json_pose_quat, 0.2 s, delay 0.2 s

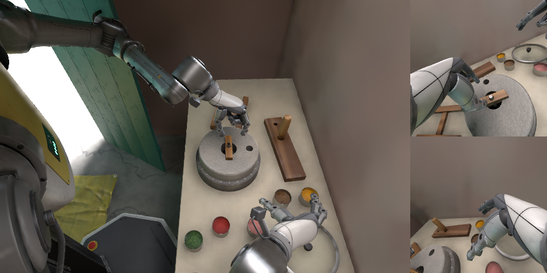R 508 -318 923, 50 65 -57, 79 -61 0, 104, tips 9 -10 133, 26 112 135, 7 113 135, -11 44 71. L 553 -51 895, -10 -22 -97, -84 55 -4, 31, tips 13 -18 134, 16 -83 135, 6 -46 79, -11 -43 71. Base. Camera 209 -418 1504, 34 52 -78, 81 -58 -4
{"right": {"position": [0.508, -0.318, 0.923], "rotation": [0.205, -0.796, -0.389, -0.416], "gripper": 0.104, "thumb": [0.009, -0.010, 0.133], "index": [0.026, 0.112, 0.135], "middle": [0.007, 0.113, 0.135], "ring": [-0.011, 0.044, 0.071]}, "left": {"position": [0.553, -0.051, 0.895], "rotation": [0.095, 0.469, -0.875, 0.077], "gripper": 0.031, "thumb": [0.013, -0.018, 0.134], "index": [0.016, -0.083, 0.135], "middle": [0.006, -0.046, 0.079], "ring": [-0.011, -0.043, 0.071]}, "base": [0.000, 0.000, 0.000]}

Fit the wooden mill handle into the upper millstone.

{"right": {"position": [0.509, -0.318, 0.923], "thumb": [0.008, -0.010, 0.133]}, "left": {"position": [0.605, -0.049, 0.895], "rotation": [0.157, 0.541, -0.811, 0.160], "gripper": 0.036, "thumb": [0.013, -0.014, 0.134], "index": [0.016, -0.087, 0.135], "middle": [0.006, -0.046, 0.080]}}
